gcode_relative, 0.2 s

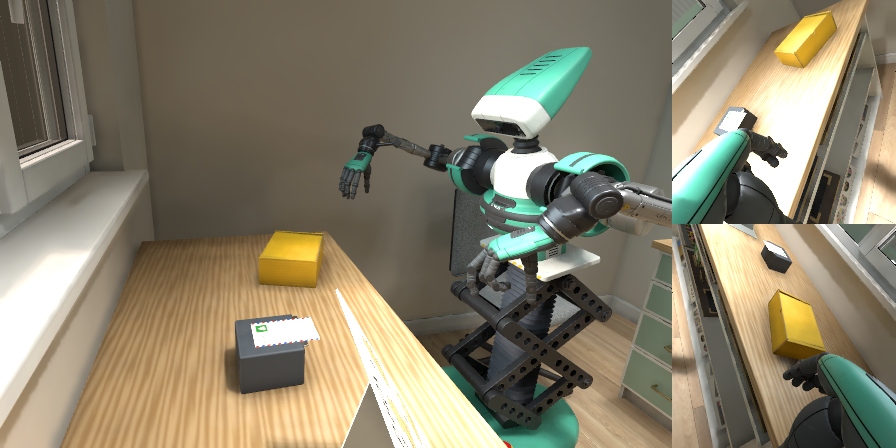R 415 -369 169, -1 1 -100, 77 64 0, 93, tips 15 -8 124, 21 101 125, 4 101 126, -12 102 122, -28 101 104. L 413 370 167, -1 0 -100, -77 64 1, 81, tips 15 1 126, 23 -96 127, 5 -93 128, -11 -43 96, -23 -48 96. Base. Camera 914 916 495, -30 -90 -31, -95 30 5

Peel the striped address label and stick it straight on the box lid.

T1 G91 G1 X0.0 Y0.0 Z0.0 A0.0 B0.0 C0.0 S93.3
T2 G91 G1 X0.0 Y0.0 Z0.0 A0.0 B0.0 C0.0 S96.0
T2 M100 (thumb) 0.0 4.0 -0.7
T2 M100 (middle) 0.5 -3.5 -1.6
T2 M100 (ring) 0.8 0.0 -12.7
T2 M100 (little) -0.9 -0.4 -16.8
